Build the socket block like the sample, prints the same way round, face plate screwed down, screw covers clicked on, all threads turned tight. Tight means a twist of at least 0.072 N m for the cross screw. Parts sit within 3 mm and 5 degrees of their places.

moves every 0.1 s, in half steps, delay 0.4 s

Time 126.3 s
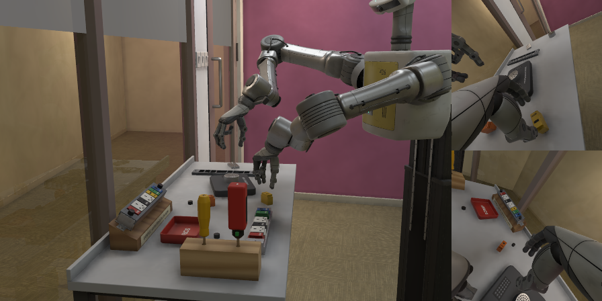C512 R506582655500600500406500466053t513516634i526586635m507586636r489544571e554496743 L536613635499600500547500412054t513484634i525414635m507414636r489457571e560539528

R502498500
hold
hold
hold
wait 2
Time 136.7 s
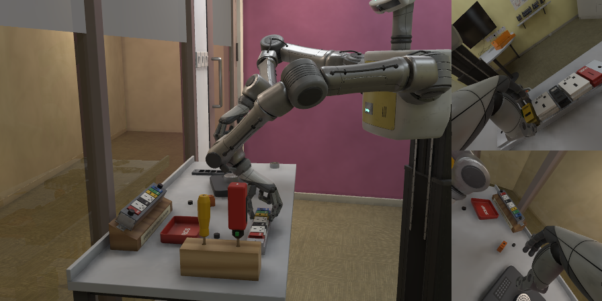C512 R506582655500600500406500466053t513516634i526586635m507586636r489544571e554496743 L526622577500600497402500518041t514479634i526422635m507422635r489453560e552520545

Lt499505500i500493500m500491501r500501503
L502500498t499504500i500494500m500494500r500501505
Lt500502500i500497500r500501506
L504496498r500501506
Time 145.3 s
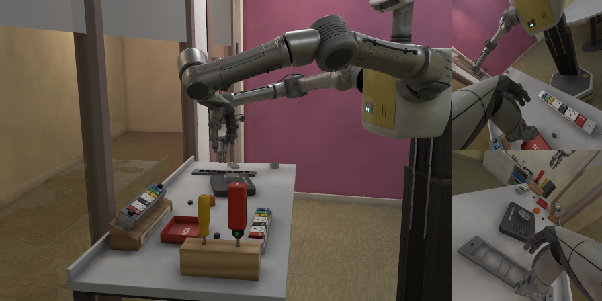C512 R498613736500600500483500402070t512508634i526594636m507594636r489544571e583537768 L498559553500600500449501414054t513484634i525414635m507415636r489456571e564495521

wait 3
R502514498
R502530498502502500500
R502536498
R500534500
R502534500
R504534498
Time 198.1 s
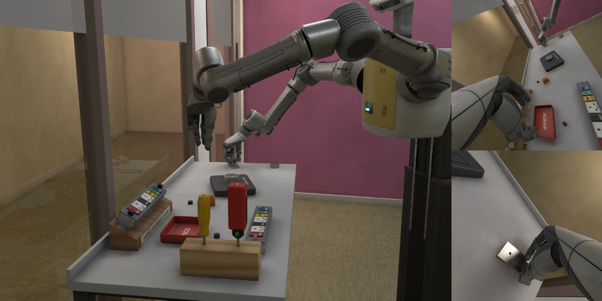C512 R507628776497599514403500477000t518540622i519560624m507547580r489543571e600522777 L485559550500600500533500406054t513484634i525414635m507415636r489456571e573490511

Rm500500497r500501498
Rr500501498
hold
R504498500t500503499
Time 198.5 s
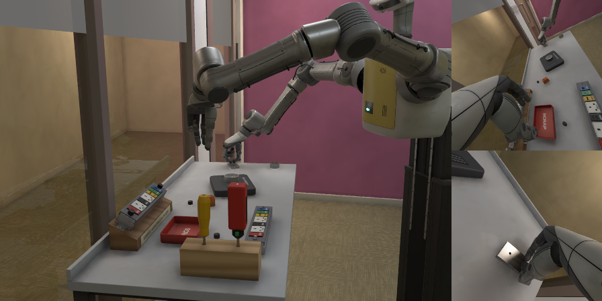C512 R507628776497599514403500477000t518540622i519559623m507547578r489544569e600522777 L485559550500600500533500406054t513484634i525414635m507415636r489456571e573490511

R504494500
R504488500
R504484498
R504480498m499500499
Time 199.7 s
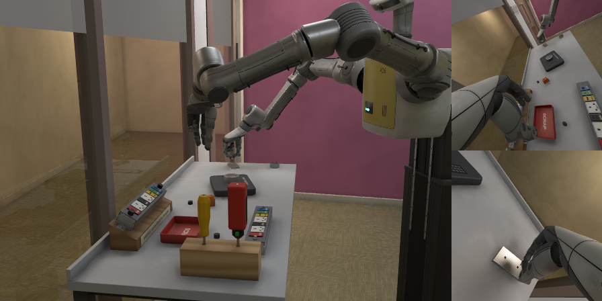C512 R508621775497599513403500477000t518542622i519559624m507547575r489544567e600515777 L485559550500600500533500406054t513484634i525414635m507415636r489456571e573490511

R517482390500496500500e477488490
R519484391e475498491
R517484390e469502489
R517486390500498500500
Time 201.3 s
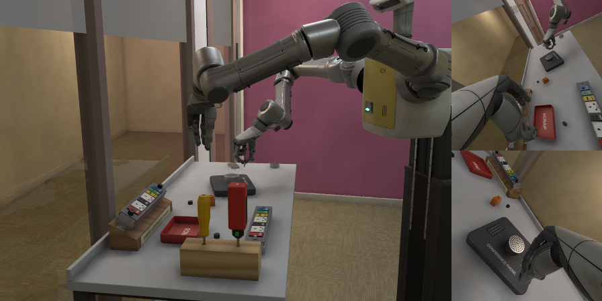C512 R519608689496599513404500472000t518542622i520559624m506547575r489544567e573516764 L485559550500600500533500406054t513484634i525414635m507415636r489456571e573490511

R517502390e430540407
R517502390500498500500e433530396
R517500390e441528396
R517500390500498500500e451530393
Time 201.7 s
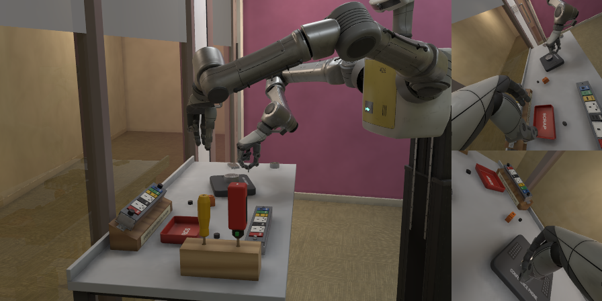C512 R521608665496599513405500470000t518542622i520559624m506547575r489544567e557525749 L485559550500600500533500406054t513484634i525414635m507415636r489456571e573489511

R517502392500498500500e459528392
R517500392500496502500e466526389
R517500392e472522390
R517502392498498500500e481520391
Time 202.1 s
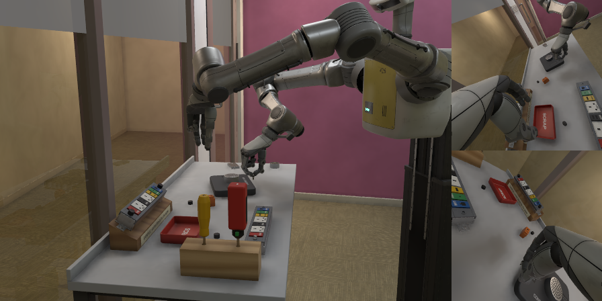C512 R524608642496599513405500469000t518542622i520559624m506547575r489544567e543532728 L485559550500600500533500406054t513484634i525414635m507415636r489456571e573489511

R515504394498498500500e489522397
R514508402e496520404
R512518426
R508528457498498500500
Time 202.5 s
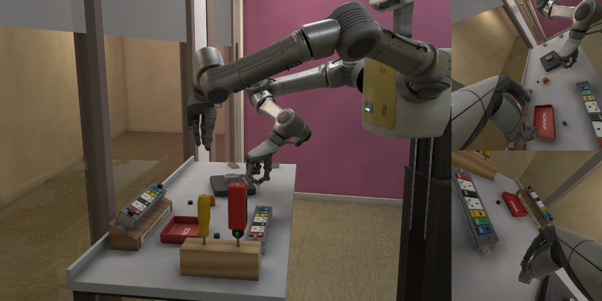C512 R527609619495599514405500467000t518542622i520559624m506547575r489544567e535538705 L485559550500600500533500406054t513484634i525414635m507415636r489456571e573489511

R504522483
hold
hold
hold
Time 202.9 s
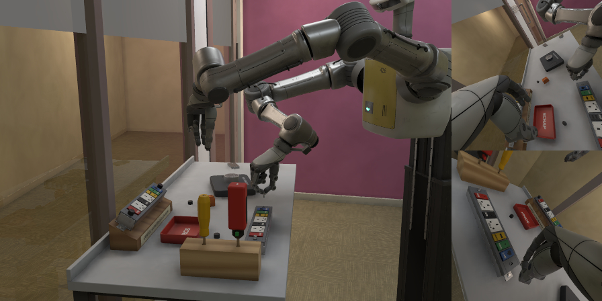C512 R530612598495599514406500467000t518542622i520559624m506547575r489544567e534542684 L485559550500600500533500406054t513484634i525414635m507415636r489456571e573489511

hold
hold
R500500504
R501500506
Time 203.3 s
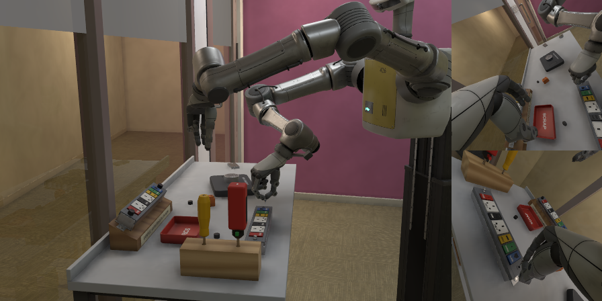C512 R530614596495599513406500466000t518542622i520559624m506547575r489544567e534544682 L485559550500600500533500406054t513484634i525414635m507415636r489456571e573489511

hold
hold
hold
hold
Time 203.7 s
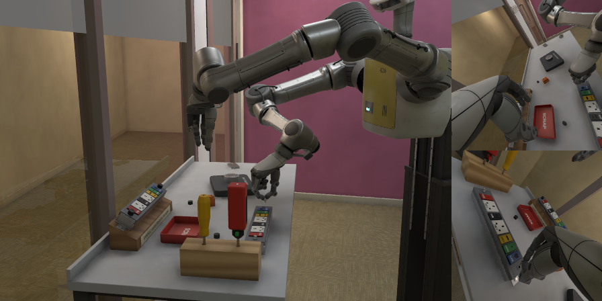C512 R530615596495599513406500466000t518542622i520559624m506547575r489544567e534545683 L485559550500600500533500406054t513484634i525414635m507415636r489456571e573489511

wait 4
R499502506494500499500
R497508510485500495500
R495510513481500494500
R495508511483500494500
R499504506490500497500
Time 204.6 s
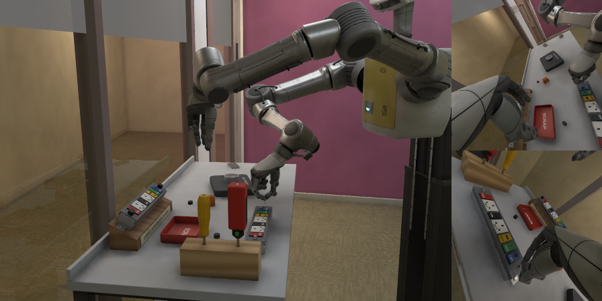C512 R530615596495599512406500466000t518542622i520559624m506547575r489544567e534545683 L485559550500600500533500406054t513484634i525414635m507415636r489456571e573489511

hold
R502498502
hold
hold
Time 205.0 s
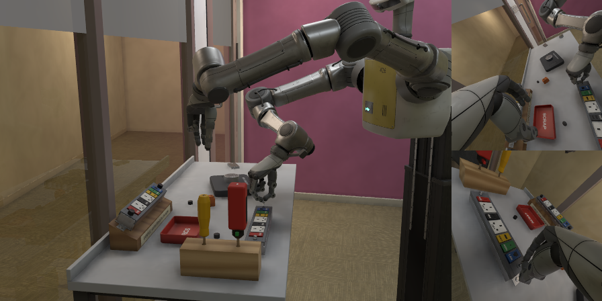C512 R529617598500600501406500466000t518542622i520559624m506547575r489544567e536548691 L485559550500600500533500406054t513484634i525414635m507415636r489456571e573489511

R502500502
R502502502
hold
hold
hold
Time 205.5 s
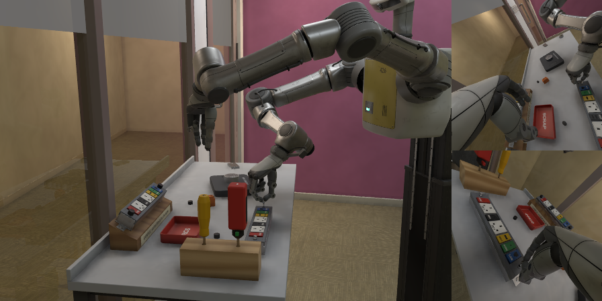C512 R529617597499600500406500466000t518542622i520559624m506547575r489544567e536548692 L485559550500600500533500406054t513484634i525414635m507415636r489456571e573489511

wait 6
R500500502
R500502502
R502504502
hold
R502502502
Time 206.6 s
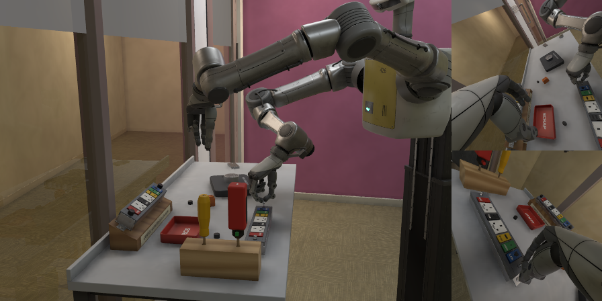C512 R529618597499600500406500466000t518542622i520559624m506547575r489544567e536549692 L485559550500600500533500406054t513484634i525414635m507415636r489456571e573489511

hold
hold
hold
R500500502e498494498
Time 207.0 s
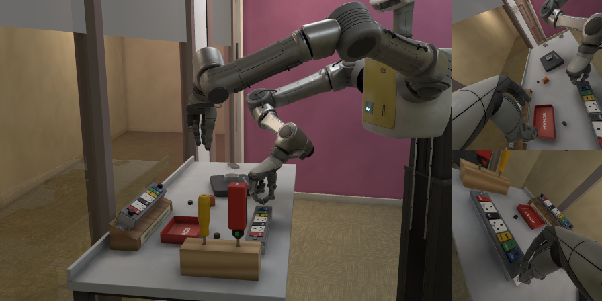C512 R529618597499600500406500466000t518542622i520559624m506547575r489544567e536549692 L485559550500600500533500406054t513484634i525414635m507415636r489456571e573489511

R500502502
R502504502
hold
Rt500501500i500501500m500500501r500500501
Rt500499500i500502500
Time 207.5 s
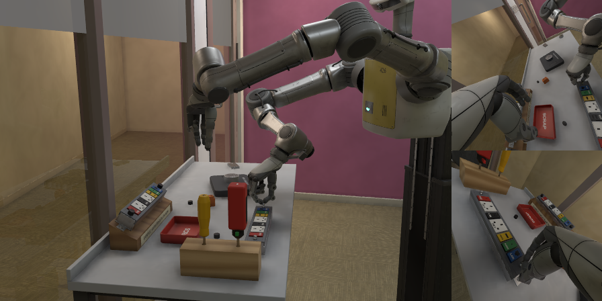C512 R529619597499600500406499466000t518542622i520559624m506547575r489544567e536549692 L485559550500600500533500406054t513484634i525414635m507415636r489456571e573489511

Rt499497500i499504500m500500502r500500502
Rt499495500i499505500m500500502
Rt499494500i499506500m500500502r500499502
Rt499493500i499507500m500500502r500499502
Rm500500502r500499502
Rm500500502
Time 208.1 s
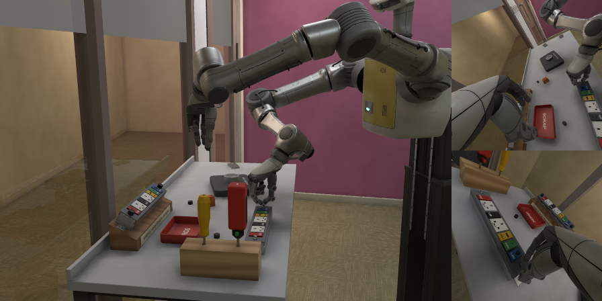C512 R529620597499600500406500466000t518542622i520560623m506547576r489544568e536549692 L485559550500600500533500406054t513484634i525414635m507415636r489456571e573489511

Rr500500501
R500496502
R502482502
R502466502
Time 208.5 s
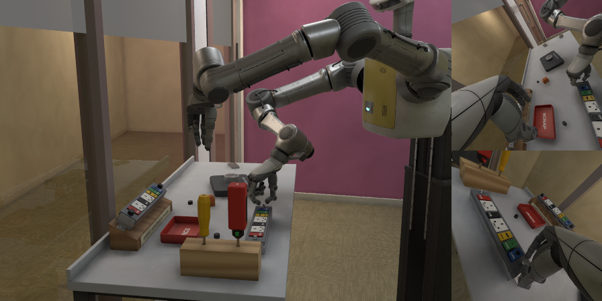C512 R529620597499600500406500466007t517534622i519567623m507547578r489543570e536549692 L485559550500600500533500406054t513484634i525414635m507415636r489456571e573489511

R502462502
R502470502
R502482502
hold
hold
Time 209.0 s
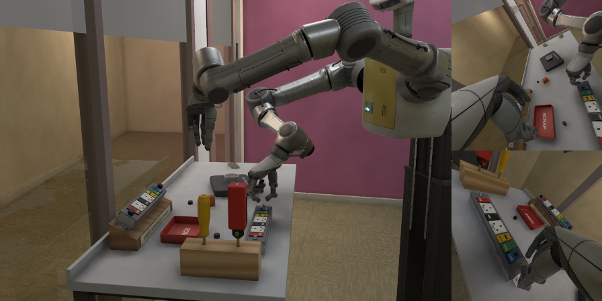C512 R529616597499600500406499466008t517533622i519568624m507547580r489543571e536548692 L485559550500600500533500406054t513484634i525414635m507415636r489456571e573489511

hold
hold
hold
hold
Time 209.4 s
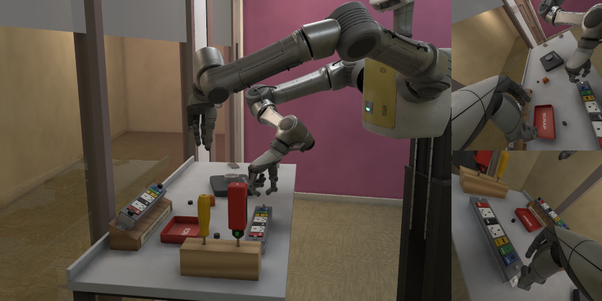C512 R529612597499600500406500466008t517533622i519568624m507547580r489543571e535546692 L485559550500600500533500406054t513484634i525414635m507415636r489456571e573489511

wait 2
R495492531e497482528
R490484561502500502500
R485478588506500501500
R483478604508500501500
R481476611506500501500e516458599
R482476613506500501500e522452598
R481474611508500501500e528450596
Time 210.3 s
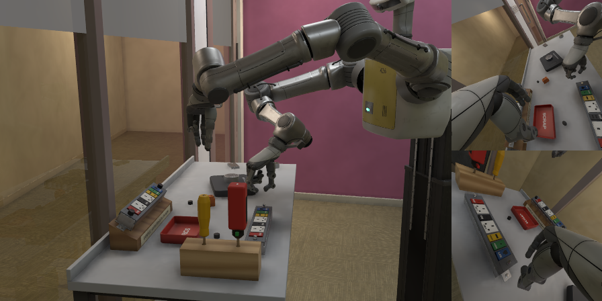C512 R528610605499600502406499466008t517533622i519568624m507547580r489543571e535543697 L485559550500600500533500406054t513484634i525414635m507415636r489456571e573489511

R481476611508500501500e536452593
R481476607506500501500
R483476602506500501500
R487480584506500501500
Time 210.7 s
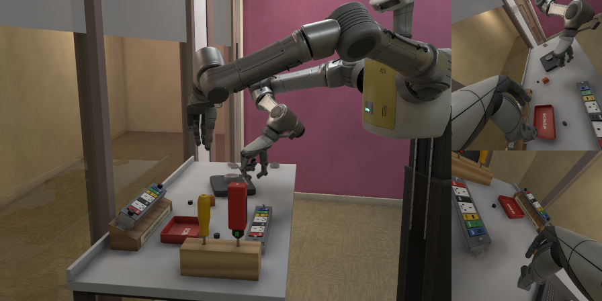C512 R523606629497600506406500466008t517533622i519568624m507547580r489543571e538535718 L485559550500600500533500406054t513484634i525414635m507415636r489456571e573489511

R490486561504500502500
R495492533
R499496510
R502498500502500500500
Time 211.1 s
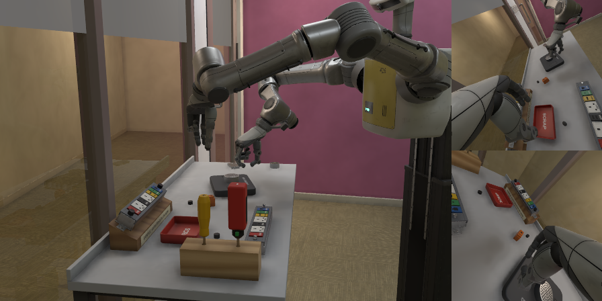C512 R519601651496599511406500466008t517533622i519568624m507547580r489543571e547525738 L485559550500600500533500406054t513484634i525414635m507415636r489456571e573489511

hold
hold
R502498500 L501496506502500502500
L493496515509498507500
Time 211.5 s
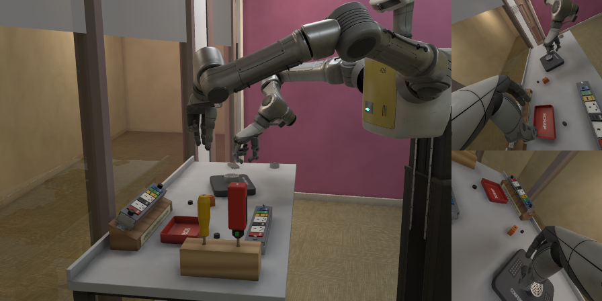C512 R518599657496599512406500465008t517533622i519568624m507547580r489543571e552522745 L485559550500600500533500406054t513484634i525414635m507415636r489456571e573489511

L483492528516496514500
L472486539525494524500e501528488
Re495494494 L463478546531490529500e504534483
L454468545538482534500e509544475
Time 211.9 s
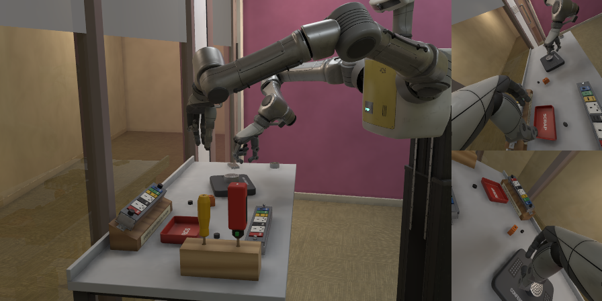C512 R518599657496599513406500465008t517533622i519568624m507547580r489543571e552522745 L485559551499600501533502406054t513484634i525414635m507415636r489456571e573490511

L449456535540472536500e515550468
L449450515540464534500e520556464
L453448491535456530500e524562461
L460454466531448523500e532562458
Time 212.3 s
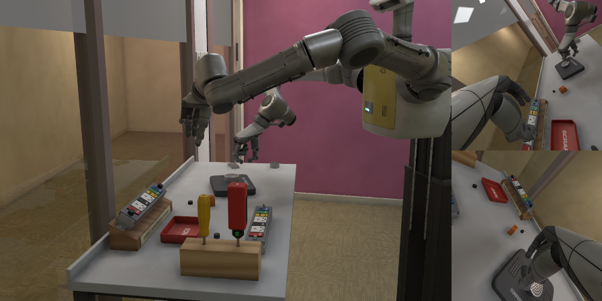C512 R518599657496599513406500465008t517533622i519568624m507547580r489543571e552521744 L475554562478595522537529412054t513484634i525414635m507415636r489456571e575496506

L474466442526444513500e538560458
L495486428518446500500
L518506420511450487500e548556459
L536514402504452477500e552546460
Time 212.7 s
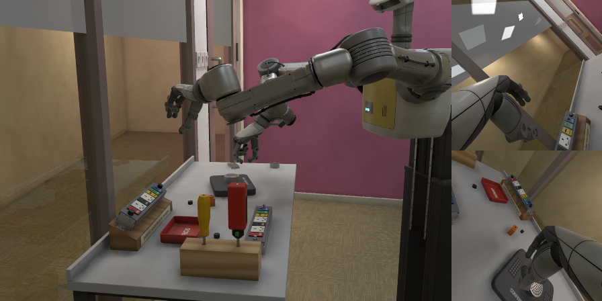C512 R518599657496599513406500465008t517533622i519568624m507547580r489543571e552521744 L465545562454582534549555433054t513484634i525414635m507415636r489456571e579503500

L551516376497454468500e556526462
Re498500496 L564508363492458463500e557506466
L581506371489466457500e553496470
L593508394489478455500e550492475
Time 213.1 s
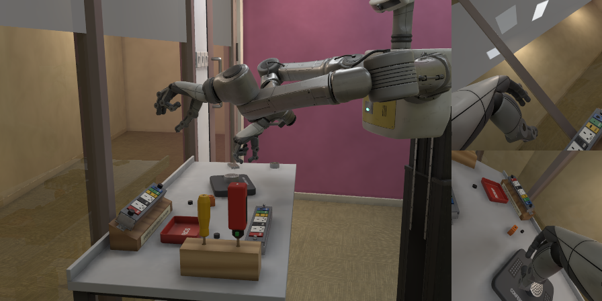C512 R518600657496599513406500465008t517533622i519568624m507547580r489543571e552521744 L464543546446580524571559463054t513484634i525414635m507415636r489456571e589514491

L600506419491488457500e544492479
L598502441492494461500e539488484
L590498458492500465500e529488489
L578496474495502470500e523494492
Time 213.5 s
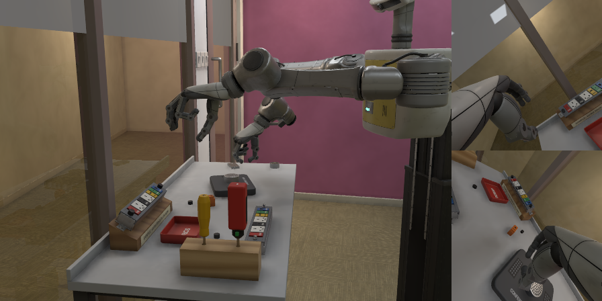C512 R518599657496599513406500465008t517533622i519568624m507547580r489543571e552521744 L479546519465594507592535483054t513484634i525414635m507415636r489456571e602516483

L559494484498504476500e515496494
L539496490498504484500e502494500
L520496498e498502500
L508496501e490502503
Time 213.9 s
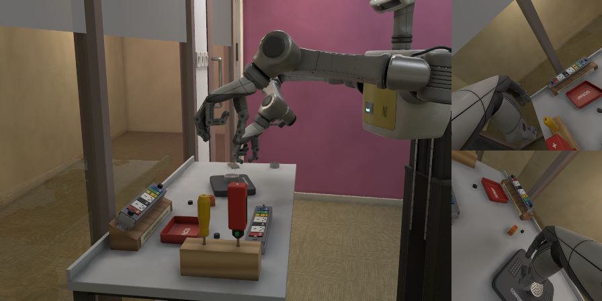C512 R518599657496599513406500465008t517533622i519568624m507547580r489543571e552521744 L499547507491600501598510485054t513484634i525414635m507415636r489456571e612514478

hold
hold
hold
hold
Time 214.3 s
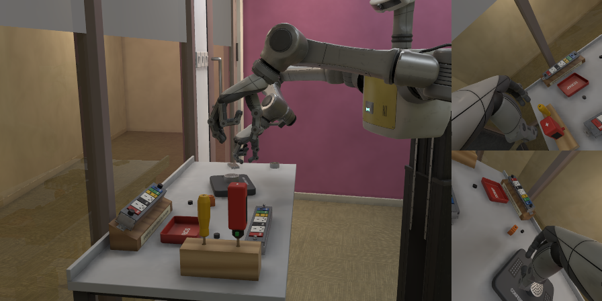C512 R518599657496599513406500465008t517533622i519568624m507547580r489543571e552521744 L506546505499600500598501483054t513484634i525414635m507415636r489456571e615513477

L502498502
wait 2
L502520504t500502500i500498500m500498500
L502544504t499505500i500495500m500495500
L500564502500500498500
L500572502
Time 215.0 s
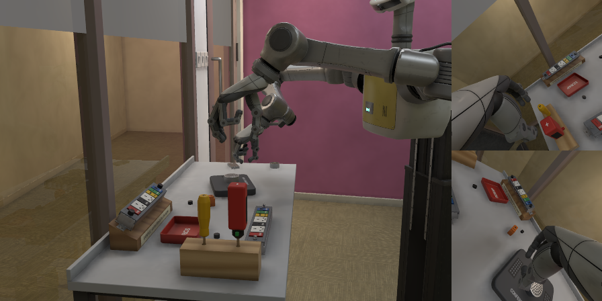C512 R518599657496599513406500465008t517533622i519568624m507547580r489543571e552521744 L506547505500600500598500483054t513484634i525414635m507415636r489456571e616513477

L502566502
L502546502
L502522502
hold
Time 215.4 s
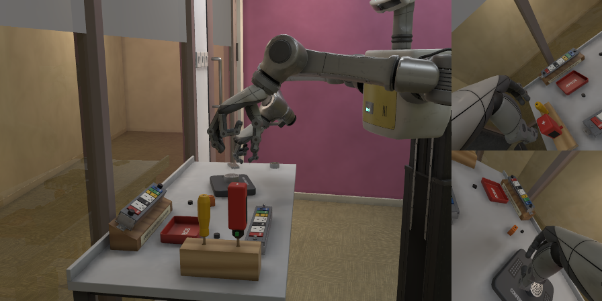C512 R518599657496599513406500465008t517533622i519568624m507547580r489543571e552521744 L506555505500600500598500483061t512488634i526410636m507411636r489456571e616516477

hold
hold
hold
hold
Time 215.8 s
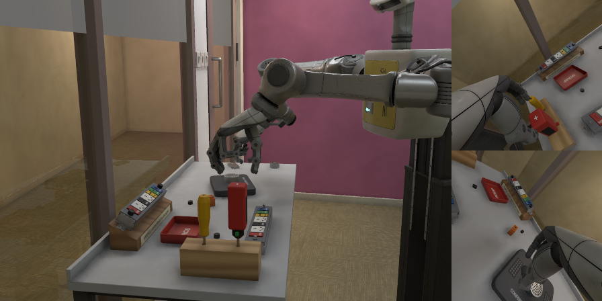C512 R518599657496599513406500465008t517533622i519568624m507547580r489543571e552521744 L506566505501600500598499483063t512489634i526410635m507410636r489456571e616521477

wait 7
L500514502
L500530502498500502500
L502542502
L504544500
L502544500
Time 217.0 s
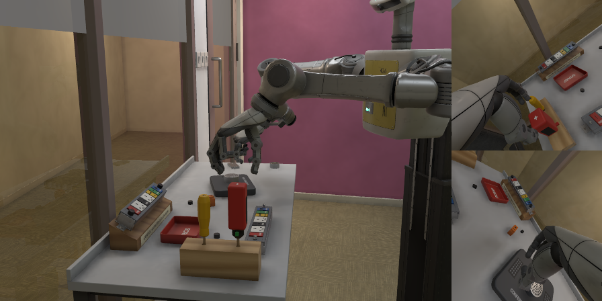C512 R518599657496599513406500465008t517533622i519568624m507547580r489543571e552521744 L506566505500600500599500483063t512489634i526410635m507410636r489456571e616521477

L502544502
L502540502
L502536502
L502520502
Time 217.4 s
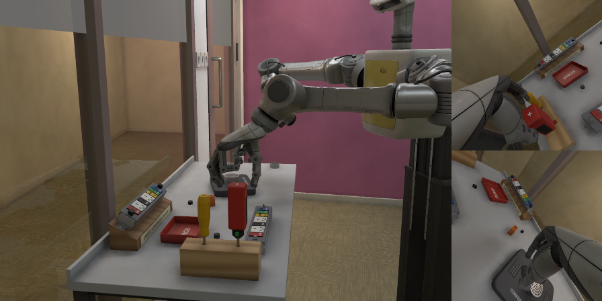C512 R518599657496599513406500465008t517533622i519568624m507547580r489543571e552521744 L506576505500600500598500483063t512489634i526410635m507410636r489456571e616526477

hold
hold
Lt500497500i500502500m500502500
Lt501494500i500505500m500506500
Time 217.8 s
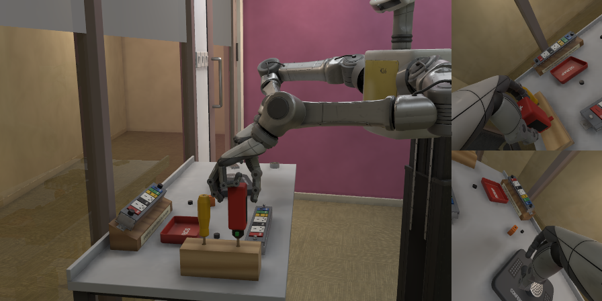C512 R518599657496599513406500465008t517533622i519568624m507547580r489543571e552521744 L506583505500600500598500483063t512489634i526410635m507410636r489456571e616529477

Lt501491500i500508500m500509500
Lt502490500i500510500m500510500
Lt502490500i500511500m500510500
Lt502490500i500511500m500506500
Lt500501500i500501500m500502500
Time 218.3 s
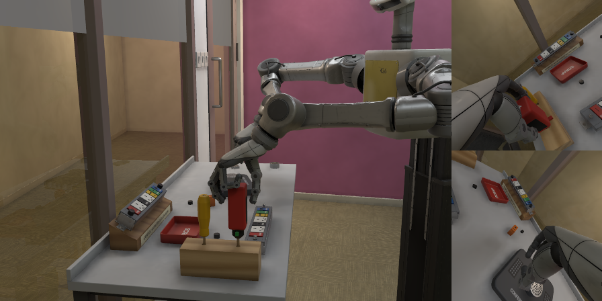C512 R518599657496599513406500465008t517533622i519568624m507547580r489543571e552521744 L506584505500600500598500483055t513485634i526413636m507414636r489456571e617530477

Lt501490498i499504499m499506498r500500499
Lt502478494i499509497m499511496r500500497
Lt503469490i498514496m499514494
Lt503471491r500500497
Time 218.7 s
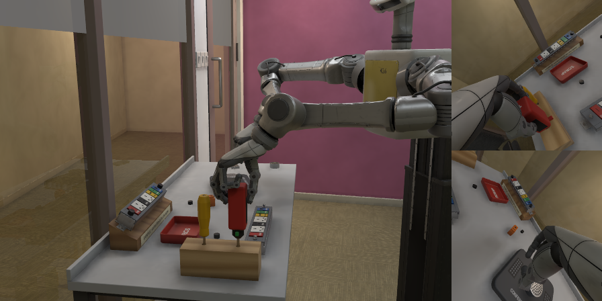C512 R518599657496599513406500465008t517533622i519568624m507547580r489543571e552521744 L506584505500600500599500483039t514478635i526423636m507422636r489456571e617530477

Lt503470491i498516496m500516494r500500497
Lt503470491i499516496r500500497
Lt502470491r500500497
Lt502470491m499516495r500499497
L502492502t502470491r500499497
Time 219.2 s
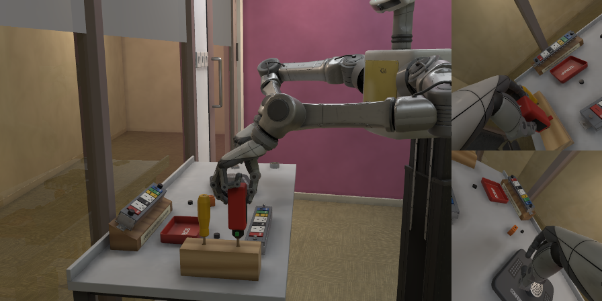C512 R518599657496599513406500465008t517533622i519568624m507547580r489543571e552521744 L506584505500600500598500483036t514476634i525423635m506423635r489456568e617530477

L502472502t502470491r500499497
L502448502t502470491
L502430504t502471491r500499498
L502422504t502471492i498515497m499515495
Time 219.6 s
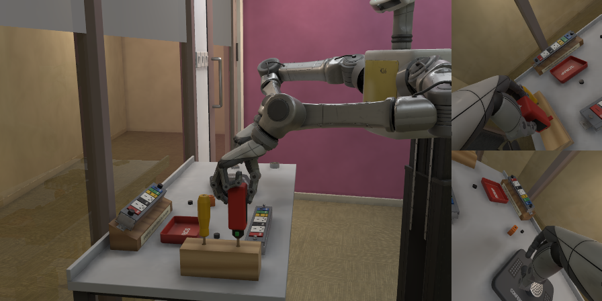C512 R518599657496599513406500465008t517533622i519568624m507547580r489543571e552521744 L506584505500600500599500483036t514476634i526424635m507423635r489456564e617530477

L502422504500502500500t502471492r500498499e492460501
L503428506500506500500t502472492e490462501
L505448514500518500500t502472492i498514496e490478503
L510470519500530500500t502473492m500514495
